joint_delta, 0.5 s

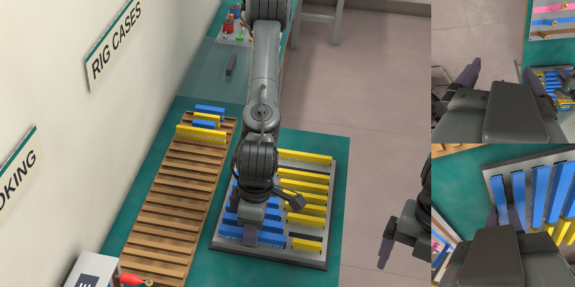R joints -4 1 -23 77 2 -73 96, 357 -111 43, 0 0 -100, -96 -27 0, 24. L joints 3 0 -5 99 -1 -102 6, 448 209 228, 0 0 -100, 0 -100 0, 94. Torso joints 684. Base. Camera 1081 187 953, -67 -36 -65, -48 88 1

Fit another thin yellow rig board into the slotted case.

R417531532658495431477494 L499500500501500500500500 B500500500
